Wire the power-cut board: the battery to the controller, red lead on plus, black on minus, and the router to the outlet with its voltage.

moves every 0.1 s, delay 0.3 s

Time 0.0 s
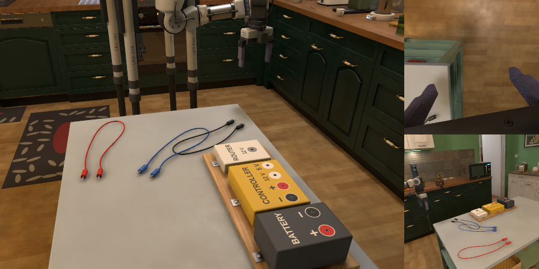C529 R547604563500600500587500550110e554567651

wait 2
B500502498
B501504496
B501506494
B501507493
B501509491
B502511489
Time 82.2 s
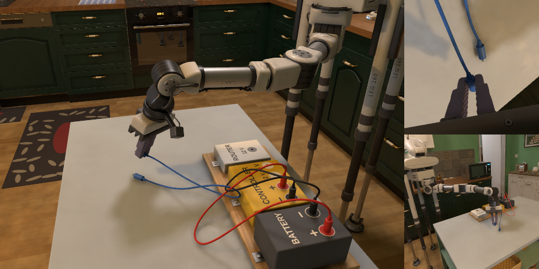C529 R459623440466594508443486419013e563576470

hold
hold
R503499500498501500500
R507499501496503500500
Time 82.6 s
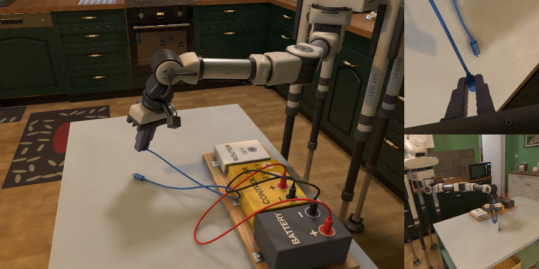C529 R459620440466594505440483422013e563574470

R514499501492507500500
R519498502489510500500
R524498502487512499500
R525498502487512499500e533498489
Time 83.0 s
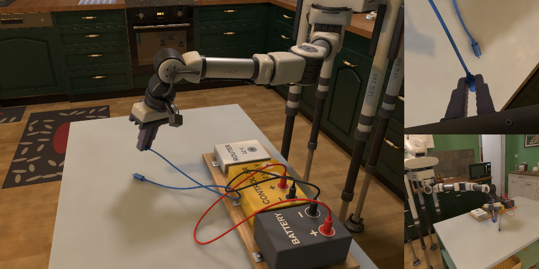C529 R462620440466594501436478427013e568574468

R525498502486513499500e532498490
R525498502486513499500
R525496503486513500500
R526499503486512499500
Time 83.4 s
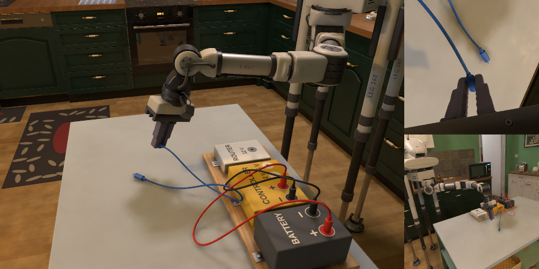C529 R474618441466593486423464448013e582573463

R525497502486512499500
R524497502486513499500
R524497503486513499500
R524497503486513500500
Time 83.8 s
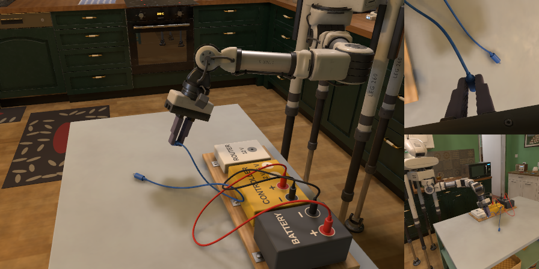C529 R485617442463589473415456472013e596569460

R524497503486513500500
R524497503486512499500
R524496503486512499500
R524496503486513500500
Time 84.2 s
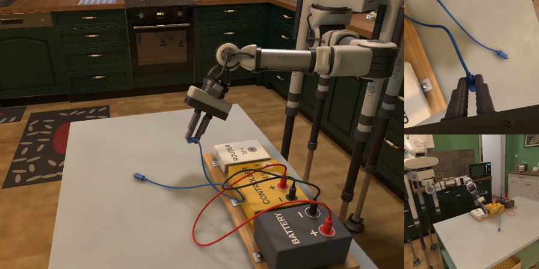C529 R496616443457582463412453499012e610567460

R525497503486513500500
R524497503486512499500
R523496503486512499500
R523496504486513500500
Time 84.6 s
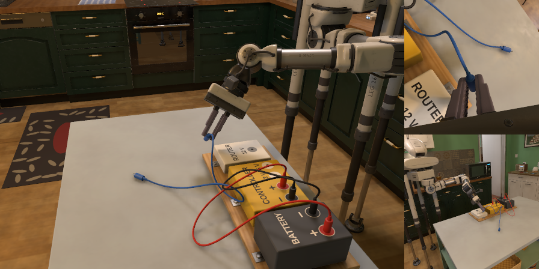C529 R505615445450575455413456522012e624565462

R524497504486513500500e535495513
R524497504486512500500
R524496504486512499500
R524496505486513499500
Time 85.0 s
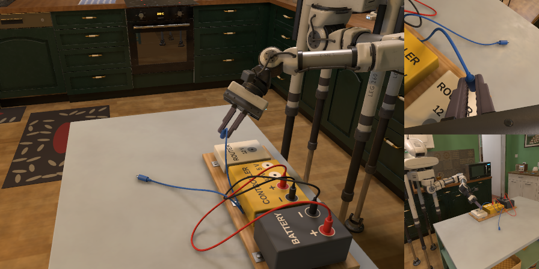C529 R515613446442565451420464547012e639563467

R523496505486513500500
R522497505486513500500e533502521
R519501504486512500500e530505520
R516506503486512500500e528518519
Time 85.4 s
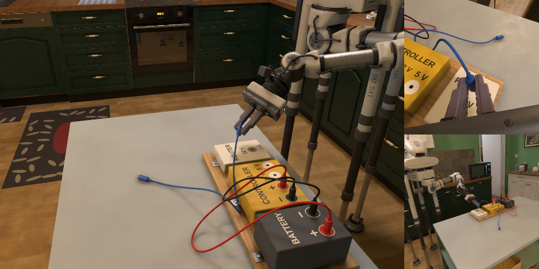C529 R525611448433555450430477568012e654563474

R509514502487512500500e521534514
R502517500488510500500e513539508
R499515500492507500500
R500510500496504500500e503520504
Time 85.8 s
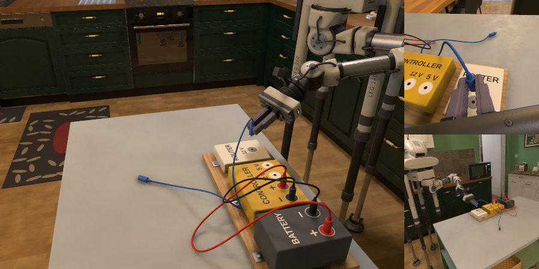C529 R532614450424545453444493583012e666570482

R500504501e503513503
R500501501499500500500
R500500500
hold
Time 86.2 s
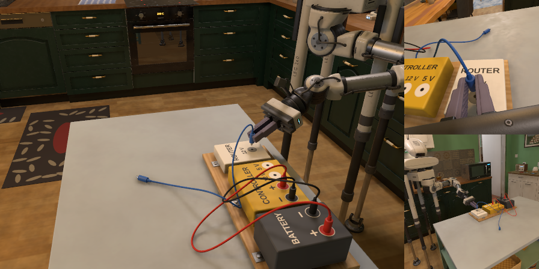C529 R532618450421541455450499587012e668580484

hold
hold
hold
hold
R500499499
